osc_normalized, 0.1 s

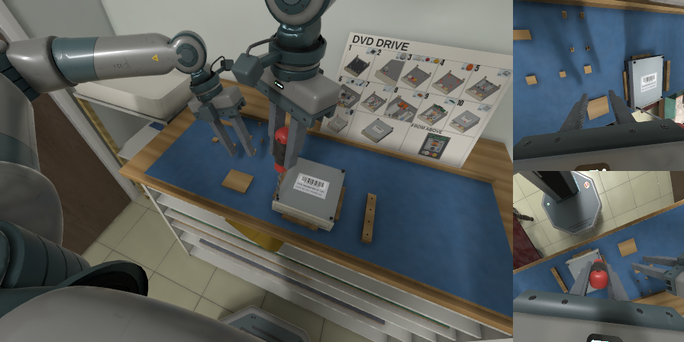R 420 102 201, 1 0 -100, 52 86 1, 33. L 506 238 79, -1 -40 -92, -2 -92 40, 50. Camera 125 33 510, 59 25 -77, 39 -92 0

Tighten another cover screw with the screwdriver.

[-0.001, 0.003, 0.000, -0.007, -0.001, 0.344, 0.64, 0.000, 0.000, 0.000, 0.000, 0.000, 0.000, 0.22]
